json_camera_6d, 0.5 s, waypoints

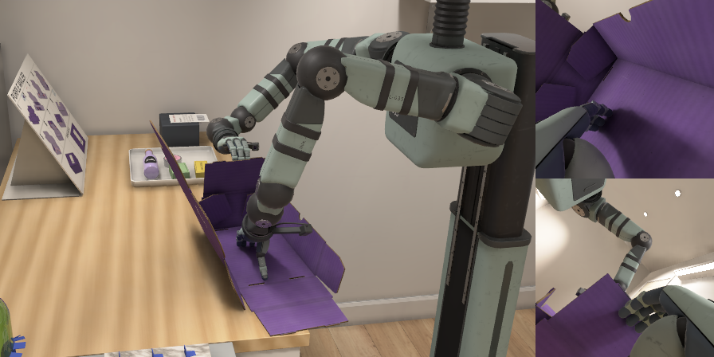R -57 -18 1607, 19 86 -47, 18 -50 -84, 54, tips 13 6 104, 18 72 105, 3 73 106, -10 74 102. L -23 179 1454, -4 92 39, 24 39 -89, 81, tips 12 31 89, 18 -110 90, 0 -112 90, -11 -111 88. Base. Camera 1530, 3 -92 -39
{"right": {"position": [-0.057, -0.018, 1.607], "rotation": [0.964, -0.077, 0.256, 0.184, -0.504, -0.844], "gripper": 0.054, "thumb": [0.013, 0.006, 0.104], "index": [0.018, 0.072, 0.105], "middle": [0.003, 0.073, 0.106], "ring": [-0.010, 0.074, 0.102]}, "left": {"position": [-0.023, 0.179, 1.454], "rotation": [0.971, -0.057, 0.234, 0.237, 0.386, -0.892], "gripper": 0.081, "thumb": [0.012, 0.031, 0.089], "index": [0.018, -0.110, 0.090], "middle": [0.000, -0.112, 0.090], "ring": [-0.011, -0.111, 0.088]}, "base": [0.000, 0.000, 0.000]}

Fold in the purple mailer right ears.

{"right": {"position": [-0.055, -0.010, 1.579], "rotation": [0.962, -0.083, 0.259, 0.185, -0.500, -0.846], "gripper": 0.055, "thumb": [0.012, 0.005, 0.104], "index": [0.018, 0.073, 0.105], "middle": [0.003, 0.074, 0.105], "ring": [-0.010, 0.073, 0.102]}, "left": {"position": [-0.019, 0.190, 1.456], "rotation": [0.973, -0.069, 0.222, 0.232, 0.331, -0.915], "gripper": 0.081, "thumb": [0.013, 0.031, 0.089], "index": [0.018, -0.110, 0.089], "middle": [0.007, -0.098, 0.098], "ring": [-0.011, -0.111, 0.088]}, "base": [0.000, 0.000, 0.000]}
